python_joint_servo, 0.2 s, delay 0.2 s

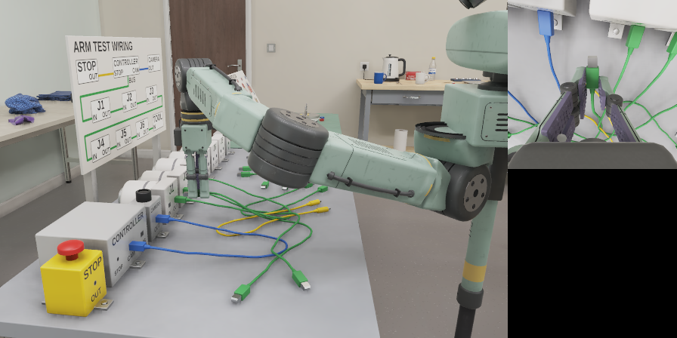R joints -42 106 77 96 -108 -101 -65, 719 -77 87, -1 0 -100, 13 -99 0, 15. Torso joints 578. Base. Camera 461 804 398, 15 -95 -28, -99 -15 0
arm.servo_j([-0.725, 1.853, 1.340, 1.672, -1.886, -1.770, -1.139])
arm.gripper.move(0.015)
torso.move(0.578)
base.move(0.000, 0.000, 0.000)

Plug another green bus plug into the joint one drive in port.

arm.servo_j([-0.662, 1.797, 1.391, 1.606, -1.806, -1.739, -0.987])
arm.gripper.move(0.000)
